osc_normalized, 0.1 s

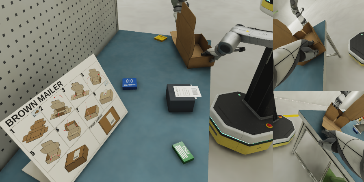R 523 -382 856, -1 -7 -100, 13 99 -7, 52, tips 26 88 116, 36 152 108, 7 161 116, -24 154 108. L 559 154 885, 0 -2 -100, 7 100 -2, 25, tips 26 -88 116, 32 -125 127, 6 -133 134, -20 -125 128. Base. Camera 1214 1033 1540, -19 -75 -63, -97 24 0

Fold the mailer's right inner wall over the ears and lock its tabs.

[0.000, 0.000, 0.000, 0.000, 0.000, 0.000, -0.01, 0.000, 0.000, 0.000, 0.000, 0.000, 0.000, 0.000, 0.000, 0.000, 0.000, 0.000, 0.000, -0.001, 0.018, -0.045, 0.000, 0.000, 0.000, 0.45, 0.000, 0.000, 0.000, 0.000, -0.006, 0.000, 0.000, 0.000, 0.000, 0.000, 0.000, 0.000, 0.000, 0.000, 0.000]
